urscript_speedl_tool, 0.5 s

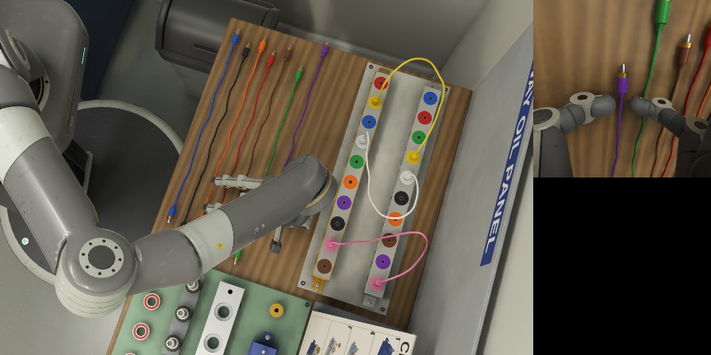R 7 1408 247, -23 97 -2, -93 -22 28, 15, tips 0 -20 157, 30 125 157, 0 18 160, -30 125 157. Base. Camera 1408, 0 97 23, 100 0 0

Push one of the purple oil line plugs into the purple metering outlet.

speedl(in_tool([-0.001, -0.002, 0.008, 0.00, 0.00, -0.02]), a=5)
rq_move(248)
set_thumb([0.000, 0.012, -0.001])
set_index([0.000, 0.000, 0.000])
set_middle([0.000, -0.014, 0.000])
set_ring([0.000, 0.000, 0.000])
set_base([0.000, 0.000, 0.000])
